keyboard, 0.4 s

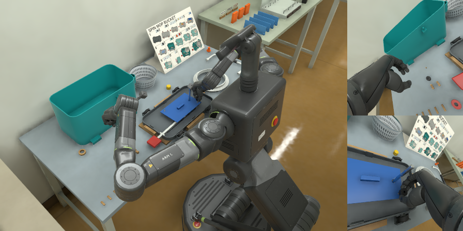R 136 1072 1210, 0 100 0, -32 0 95, 17, tips 15 30 124, 24 61 126, 6 62 125, -10 43 56, -22 42 51. L -239 925 861, 0 100 0, 75 0 -66, 24, tips 15 -27 125, 23 -66 126, 6 -66 126, -10 -40 66, -22 -39 59. Base. Camera 1848, 0 71 71, 100 0 0

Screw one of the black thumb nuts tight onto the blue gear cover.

R> f9 w1 x15
